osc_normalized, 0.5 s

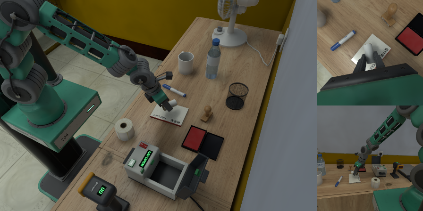R 474 277 62, 22 31 -93, 82 -57 0, 28. Camera 774 -271 804, -34 55 -76, 89 46 -7

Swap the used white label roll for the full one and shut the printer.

[-0.006, -0.007, -0.164, -0.002, 0.005, -0.003, 0.09]
